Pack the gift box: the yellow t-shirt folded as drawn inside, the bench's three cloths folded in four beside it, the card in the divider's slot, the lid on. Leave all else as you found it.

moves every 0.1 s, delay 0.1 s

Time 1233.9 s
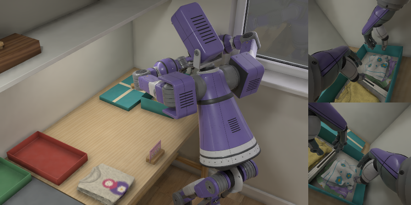C534 R554788769500600500415500553032t515523625i521570625m504570625r487571622e632713719 L537787745508599515538511408031t515476624i521431625m504430626r487430622e487739662

R489494499500499501500 L483494493497506503500
R491496499 L486496494498505502500
R494497499 L489497496499503502500
R497499500 L494499498
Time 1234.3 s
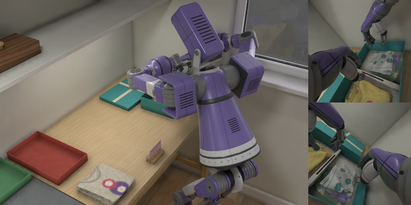C534 R549785769499600500414499552032t515523625i521570625m504570625r487571622e630712720 L530784742505599511529509405031t515476624i521431625m504430626r487430622e480736659

L498500499
R500500500
hold
R500500500501500500500
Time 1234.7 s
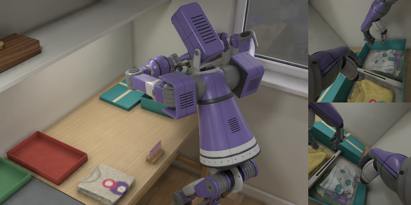C534 R548785769499600500414499552032t515523625i521570625m504570625r487571622e629712720 L528783741504599511528509404031t515476624i521431625m504430626r487430622e479735658

hold
hold
B500500501
B500500508
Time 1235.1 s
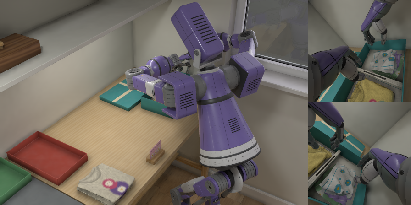C534 R548785769499600501414498552032t515523625i521570625m504570625r487571622e630712720 L528783741504599510528509404031t515476624i521431625m504430626r487430622e479735658

B500500520
B500501535
B500501548
B499501561
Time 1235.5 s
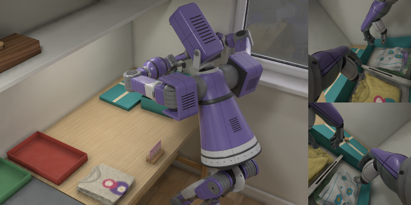C534 R537785766499600501411498545032t515523625i521570625m504570625r487571622e624712722 L519783738503599511535509407031t515476624i521431625m504430626r487430622e477735653

B499501569
B499501574
B500501577
B500501576
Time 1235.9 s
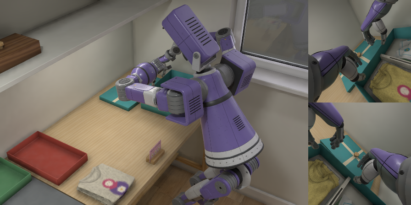C534 R505785755499600501404498527032t515523625i521570625m504570625r487571622e600712729 L493783723501599511553509415031t515476624i521431625m504430626r487430622e469735633

B500502572
B499502564
B499501553
B500500541
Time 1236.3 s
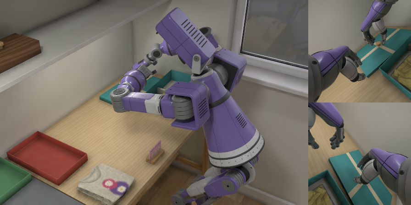C534 R477785738499600501400499507032t515523625i521570625m504570625r487571622e574712731 L471783704499599511568509428031t515476624i521431625m504430626r487430622e465735610

L501500501 B500500528
B500500512
hold
hold
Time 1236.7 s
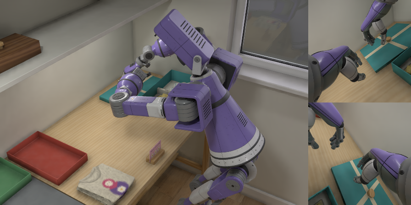C534 R468785731499600500400499500032t515523625i521570625m504570625r487571622e563712731 L464783697498599511573509432031t515476624i521431625m504430626r487430622e465735601

hold
hold
hold
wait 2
Ri500501500
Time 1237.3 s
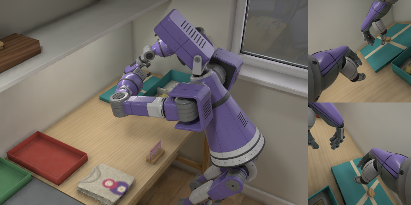C534 R468785731498600500400498500032t515523625i521570625m504570625r487571622e563712731 L465783697498599511573509432031t515476624i521431625m504430626r487430622e465735601

Rt500493501i501509502m500505501r500496498
Rt500481501i501518502m501516502r501480487
Rt500473500i502529499m502527501r502472470
Rt500474498i502526497m502528500r502476454
Rt500482497m501520498r502490461
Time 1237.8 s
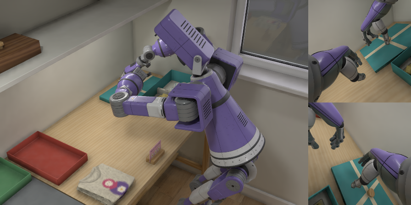C534 R468785731498600500400498500067t515506626i522589627m505586627r488550607e563712731 L465783697498599511573509432031t515476624i521431625m504430626r487430622e465735601

Rr501497480
Rr500500492
Rr500500496
R500500498500498500500t500505501i500495501m500495500 L497500497
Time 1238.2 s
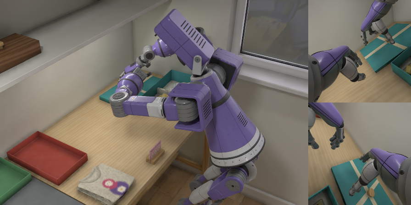C534 R468785731498600500400498500096t515488623i524606624m506606625r490539568e563712731 L465783697498599511573509432031t515476624i521431625m504430626r487430622e465735601

R500498493500495500500t500511501i500490501m500490500 L491499490499500500500
R501497487500492500500t500511501i500488501m500488500 L484499481498501501500
R501496481500488500500t500513500i500489500m500488500 L478498473498501501500
R502497477500486500500t500512500i500489500m500488500 L475498469498501501500
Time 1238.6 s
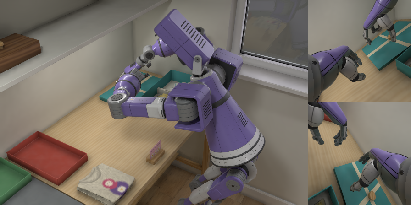C534 R468784727498600500400498492080t515499624i524594626m506595625r490540566e563712731 L460783692497600509572509432031t515476624i521431625m504430626r487430622e464735597

R502496476499485500500t500512500i500489500m500488500 L474498469497501501500e491493471
R504496475499484500500t500513500i500489500m500488500 L475498470497501501500e492491472
R504497474500483500500t500512500i500489500m500488500 L477498472498501501500e494493473
R505499472500483500500t500510500i500488500m500488500 L480499474e496497474
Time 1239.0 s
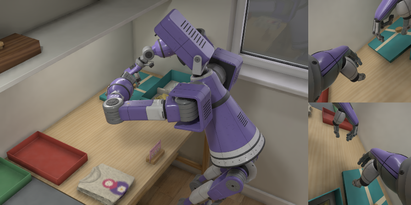C534 R469782717498600500405498470050t515515624i524580626m506579625r490540566e564714731 L450782679496600506571507430031t515476624i521431625m504430626r487430622e460733585

R505498471500483500500t500508500i500494500m500495500 L481498476499500501500e497496476
R506499472499484500500t500502500i500495500m500496500 L482499477
R506499472499484499500t500503500 L483498478
R507499472500484499500t500502499i500496499m500497499 L484499479
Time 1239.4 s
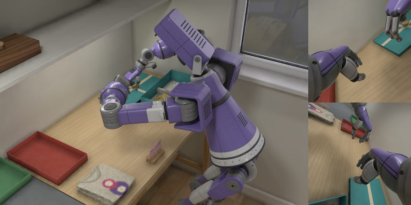C534 R471782707498600500413498450033t515523624i524571626m506571625r490540566e563715731 L443782670494600505571508430031t515476624i521431625m504430626r487430622e459731574

R507499470500483500500t500501500i500499500m500499500 L485499480
R508499470500483500500e493500498 L485499480
R508499471499484500500 L486499482
R508499470500484500500 L486499482
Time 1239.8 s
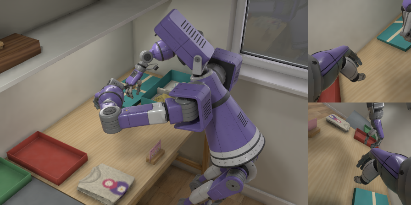C534 R475781693499600499430498429030t515524624i524569626m506569625r490540566e560716730 L436781660494600505571507430031t515476624i521431625m504430626r487430622e459731566

R509500470500484499500t500501500 L488500483
R509499470500483500500 L488499483
R509500471499483500500 L488500483e501495486
R509500471499484500500e486500495 L489500484
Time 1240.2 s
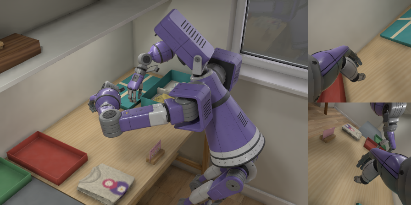C534 R479781681498600499448498414030t515524624i524569626m506569625r490540566e557717729 L430781653495600505571507430031t515476624i521431625m504430626r487430622e459730559

R509500470500484499500 L490500485
R508499470500484500500 L490499485
R508500471500484500500 L490500485
R508501471500484500500 L491500485
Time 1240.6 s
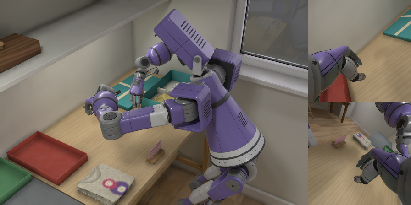C534 R482781670499600499467498406030t515524624i524569626m506569625r490540566e551717727 L427781647494600505571507430031t515476624i521431625m504430626r487430622e460729553

R508500470500484500500 L491500486
R509500469500483500500 L491500486
R509501470500483500500 L491500486
R509501470500484500500e479499487 L491500486
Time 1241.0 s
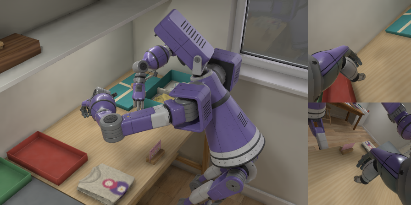C534 R486781656499600499494499400030t515524624i524569626m506569625r490540566e544719723 L422781641495600505571507430031t515476624i521431625m504430626r487430622e461729549

R509501470501484500500 L492500487
R508501471501484500500 L493500488
R509501470500483499500 L493500488
R508501472500484499500 L492500489
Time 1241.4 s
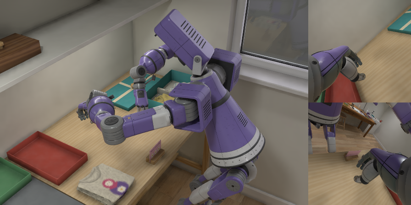C534 R490781643500600500517500401030t515524624i524569626m506569625r490540566e535719718 L419781635494600505571507430031t515476624i521431625m504430626r487430622e463728545

R509501473500484500500 L493501490
R509502473500483500500 L494501490
R509501473500483500500e480500479 L494500490
R509502474500484500500 L494499491
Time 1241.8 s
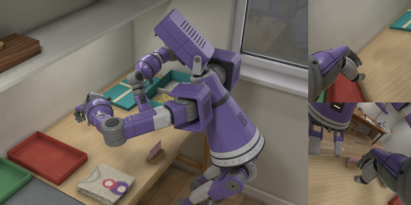C534 R494782632500600500540500409030t515524624i524569626m506569625r490540566e527721710 L416781631495600505571507430031t515476624i521431625m504430626r487430622e464728542

R509503475500484500500 L495500491
R510505476500483500500 L495501491
R509505477500484500500 L495500491
R509506478500484500500 L497499492
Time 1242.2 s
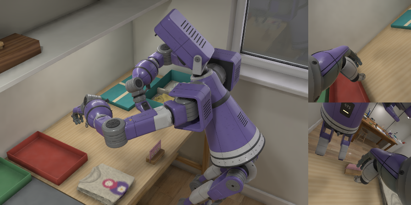C534 R497783622500600500561500421030t515524624i524569626m506569625r490540566e519722701 L414781627495600505571507430031t515476624i521431625m504430626r487430622e465728540

R509507478500484500500e485504475 L497500493
R508508479500484500500e486503475 L497500493
R508508481500485500500 L498500494e501496496
R507507484500488500500 L499499495
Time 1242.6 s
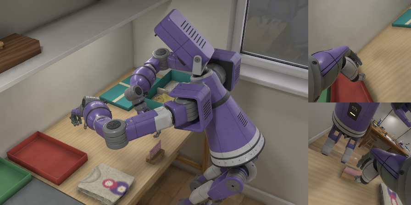C534 R501786613500600500577500437030t515524624i524569626m506569625r490540566e513724690 L413781624495600505571507430031t515476624i521431625m504430626r487430622e465728538

R506505488500491500500e495508486 L499499497
R504503493500494500500e498509492 L499500498
hold
L500501499
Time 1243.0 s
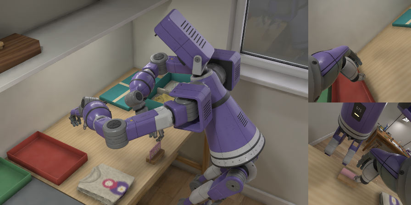C534 R503788608500600500584500446030t515524624i524569626m506569625r490540566e510727684 L412781623495600505571507430031t515476624i521431625m504430626r487430622e466726537

hold
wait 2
R500504499t500505500i500494500m500495500
R500508497e501511498
R500512496t500505500i500494500m500495500e502520497
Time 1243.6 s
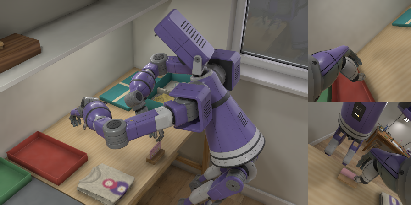C534 R503789608500600500584500446028t515525624i524568626m506568625r490540566e510728683 L412781623495600505571507430031t515476624i521431625m504430626r487430622e466726536

R500514496i500498499m500499499e503524496
R500517497t501508498i499495499m500496499r500501499e504525496
R500517497t500501500i500499500m500499500r500501500e505525496
R501517498t500505498i500497499m500497499r500500499e506525496
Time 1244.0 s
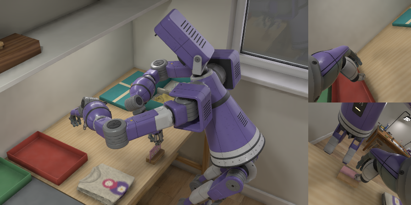C534 R503794607500600500584500446018t515530624i524562625m506564625r490540566e511737682 L412781623495600505571507430031t515476624i521431625m504430626r487430622e466726536

R500517498t499497501i501502501m500500501r500500501e506524496
R500513499e505518497
R500509500r500500501e504513498
R500504500i500501500e503507499
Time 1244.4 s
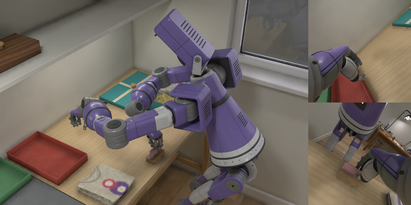C534 R503801606501600500584499446015t515532624i524562626m506562625r490540566e513746680 L413781623495600505571507430031t515476624i521431625m504430626r487430622e466726536

hold
hold
hold
Rt500506500i500494500m500494500
hold
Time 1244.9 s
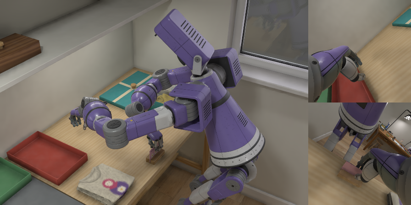C534 R503802606500600500584500446016t515531624i524563626m506562626r490540566e514748680 L412781623495600505571507430031t515476624i521431625m504430626r487430622e466726536

Ri500493500m500494500
Rt500505500i500493500m500494500
Rt500505500i500494500m500494500
Rt500505500
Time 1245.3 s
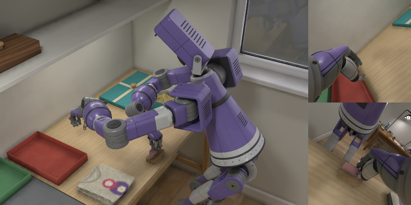C534 R503802606500600500584500446003t515537625i524555626m506555626r490540566e514748680 L412781623495600505571507430031t515476624i521431625m504430626r487430622e466726536

Rt500504498i499495498m500497498
Rt501512495i498492497m500494496r500500498
Rt502520491i497490495m499491494r500500497
R499500501t503523491i497489496m499491495r500500497
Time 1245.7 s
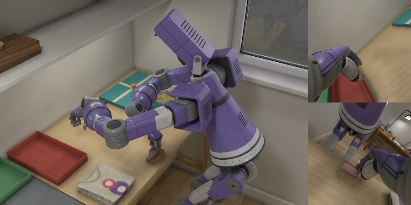C534 R503802606500600500584500446000t515538625i524552626m506552626r490540566e514748680 L412781623495600505571507430031t515476624i521431625m504430626r487430622e466726536

Rt503522491r500500497
Rr500500497
Rt503521491i496489495r500500497
Rr500500497
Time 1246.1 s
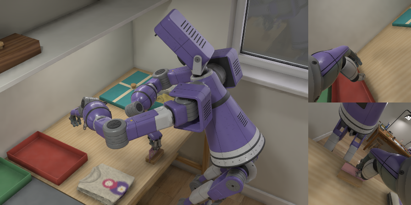C534 R503802606500600500584500446000t515540624i525551626m505552625r490540562e514748680 L412781623495600505571507430031t515476624i521431625m504430626r487430622e466726536

hold
Rr500501497
hold
hold
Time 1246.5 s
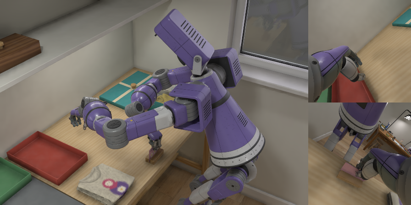C534 R503802606500600500584500446000t515540624i525551626m505552625r490541558e514748680 L412781623495600505571507430031t515476624i521431625m504430626r487430622e466726536

Rr500501499
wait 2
R500498500
R500496500
R500493500
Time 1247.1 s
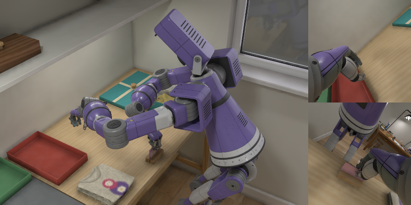C534 R503802606500600500584500446000t515540624i525551626m505552625r490542556e514748680 L412781623495600505571507430031t515476624i521431625m504430626r487430622e466726536

R500491500
R500490500
R500490500
R500490500
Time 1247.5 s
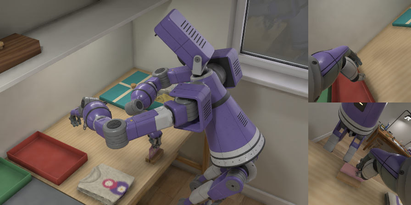C534 R503799606500600500584500446000t515540624i525551626m505552625r490542556e514747680 L412781623495600505571507430031t515476624i521431625m504430626r487430622e466726536

R500491500
R500493500
R500495500
hold
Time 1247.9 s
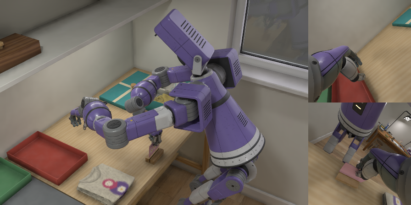C534 R503795606500600500584500446000t515540624i525551626m505552625r490542556e513745681 L412781623495600505571507430031t515476624i521431625m504430626r487430622e466726536

R500499500
hold
hold
R499493506500501500500
R499486512500504500500 L500499500
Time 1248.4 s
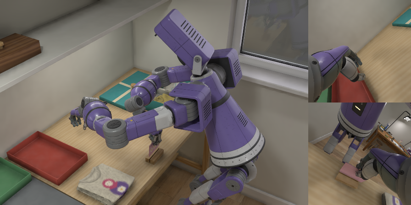C534 R503794606500600500584500446000t515540624i525551626m505552625r490542556e513745681 L412781623495600505571507430031t515476624i521431625m504430626r487430622e466726536

R499479519500506500500 L500499501500501500500
R499476524500507500500e508485527 L500499501
R499478529500509500500 L501499500500502499500
R500483532500511500500 L501499500500502499500
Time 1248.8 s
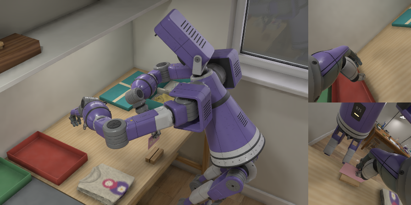C534 R503787613500600500580500440000t515540624i525551626m505552625r490542556e515741689 L412781623494600505571507429031t515476624i521431625m504430626r487430622e466726536

R501488535500512500500 L501499501500502500500
R501489537500512500500 L502499502500503500500
R502491538500512499500 L503499503500503500500
R503492540500513499500e529492534 L504499503500503500500
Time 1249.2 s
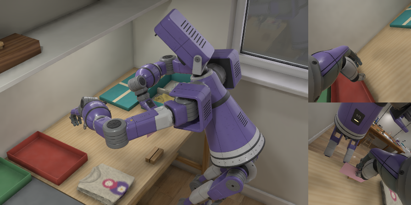C534 R503780627499600500569500428000t515540624i525551626m505552625r490542556e524738703 L413780623495600505568507427031t515476624i521431625m504430626r487430622e466726536

R503493541500513499500 L505499504500503500500
R504493542500513500500 L506499505500503500500
R505495542501513500500 L507499506500503500500
R505496541501513499500 L508500506500503500500
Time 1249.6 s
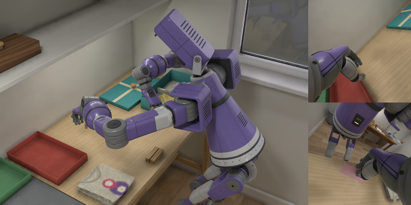C534 R504777645500600499554500416000t515540624i525551626m505552625r490542556e537735717 L415780625495600505565507424031t515476624i521431625m504430626r487430622e466726537

R505497540500513499500 L508500506500503500500
R506499541500513500500e537493519 L508500506500504500500
R507500541501512500500 L509499508500505500500
R508499541501512500500 L511499510500507500500
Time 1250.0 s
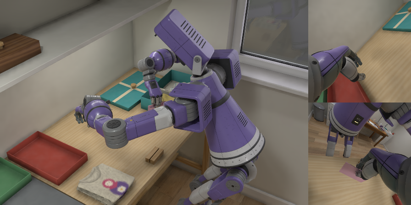C534 R506776659500600499540499408000t515540624i525551626m505552625r490542556e552734726 L418780627496600505562507422031t515476624i521431625m504430626r487430622e466726537

R508500541501512500500 L514500512500508500500
R508500541501512500500 L516500514500508500500
R509500541500512500500 L518500516500508500500
R510500541500512500500 L520500518500508500500
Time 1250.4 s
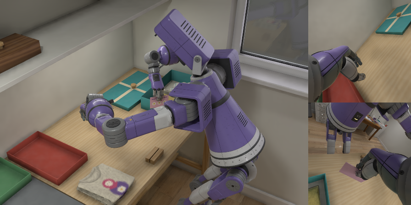C534 R509776679500600501521501402000t515540624i525551626m505552625r490542556e567732731 L424779632496600506552507415031t515476624i521431625m504430626r487430622e465727539

R510500542501512500500e530492504 L522501520500508500500
R510500541501512499500e528491503 L524500521500508500500
R510500539501512500500e526492501 L525500522500508499500e495499513
R511500540501512500500t504521491i496488495r500501499 L526500523500508499500e495499514
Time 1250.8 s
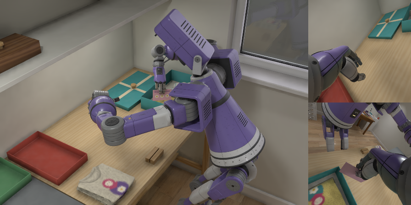C534 R513776694500600501506501400000t515540624i525551626m505552625r490542556e580729733 L431780639496600506544507410031t515476624i521431625m504430626r487430622e463728543

R511500538501512500500 L526499523500508500500e495500515
R511500537501512500500 L527501522500508500500e495502516
R511500535500512500500 L527500522500508500500e496502515
R511500533500512500500 L527500522500509500500e496502517
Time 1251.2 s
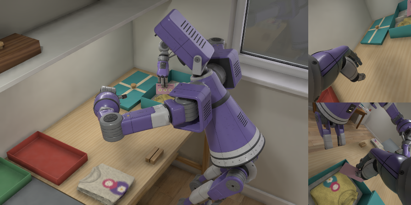C534 R518776712500600502486502401000t515540624i526550626m505552625r490543555e590727733 L444779650498600506532507405031t515476624i521431625m504430626r487430622e461728549

R511501533499512500500 L529501522500509500500e496502518
R512503533498512500500 L531502521500509500500e496502519
R513504533498512500500 L533502522500509500500
R512505532498512500500 L534502523500509499500
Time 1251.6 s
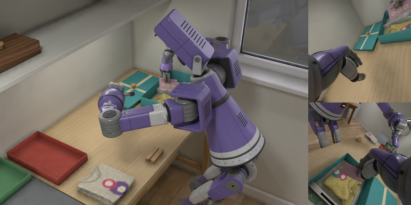C534 R523776726500600500469500405000t515540624i526550625m505552625r490543555e597725732 L456780659498600507519507402031t515476624i521431625m504430626r487430622e459728557

R511506530499512501500 L535503524500509499500
R510507526499512501500 L534504523501509500500
R510509521499511500500 L534504523501509500500
R508511516499510500500 L533505524500509500500e501503529
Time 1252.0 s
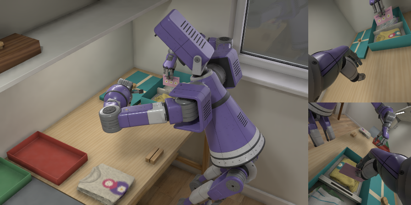C534 R528779738499600497453497412000t515540624i526550625m505552625r490543555e601725731 L470781669500600507506507400031t515476624i521431625m504430626r487430622e458731567

R506516511 L529506523500507500500e502502528
R504520507 L526506520500506500500
R503521504500500500500 L520506515500505500500
R502516502 L513504511
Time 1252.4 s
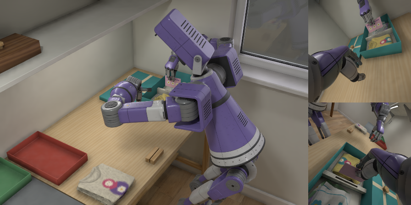C534 R530785743499600496445496416000t515540624i526550625m505552625r490543555e602726731 L483783678500600507495507400031t515476624i521431625m504430626r487430622e459732579

R501508501t504522491m500490495 L507502506
R500503500i494488494
hold
L500500500500501500500
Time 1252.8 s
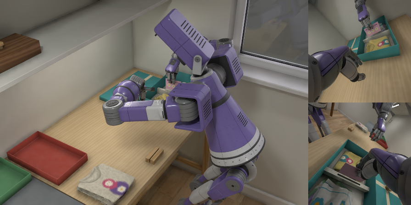C534 R531789744498600496445496417000t515540624i524550626m507552626r490543555e602727731 L486785681500600507493507400031t515476624i521431625m504430626r487430622e460733583

Ri499489496m499491495
hold
hold
R500501500499500500500
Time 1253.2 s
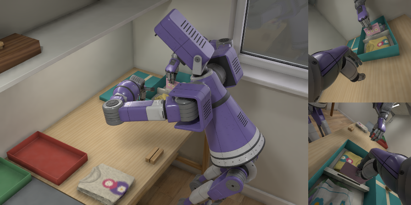C534 R531789744498600496445496417000t515540624i521552626m507552625r490543555e602727731 L486785681500600507492507401031t515476624i521431625m504430626r487430622e460733583

R499502501
R499504502499501501500
R499505503
R500506503499501501500
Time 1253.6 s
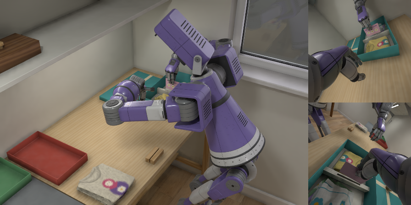C534 R530790744498600495445494417000t516540624i522552626m508552625r490543555e601727731 L486785681500600507492507401031t515476624i521431625m504430626r487430622e460733583

R500506502
R500505502
R499503501500500501500
hold
